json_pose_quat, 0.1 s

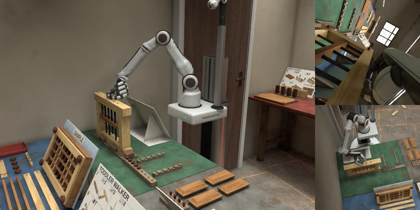R 627 -117 1097, 93 30 -20, -32 95 -3, 0, tips 25 52 155, 26 78 156, 9 64 91, -14 60 81, -31 59 74. Base. Camera 1351 1583 1595, -52 -81 -29, -84 54 0
{"arm": {"position": [0.627, -0.117, 1.097], "rotation": [0.625, -0.134, 0.764, 0.089], "gripper": 0.000, "thumb": [0.025, 0.052, 0.155], "index": [0.026, 0.078, 0.156], "middle": [0.009, 0.064, 0.091], "ring": [-0.014, 0.060, 0.081], "little": [-0.031, 0.059, 0.074]}, "base": [0.000, 0.000, 0.000]}

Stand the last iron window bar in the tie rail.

{"arm": {"position": [0.628, -0.117, 1.098], "rotation": [0.624, -0.134, 0.765, 0.089], "thumb": [0.025, 0.055, 0.154], "index": [0.027, 0.075, 0.155], "middle": [0.009, 0.064, 0.090], "ring": [-0.014, 0.061, 0.080], "little": [-0.030, 0.059, 0.074]}}
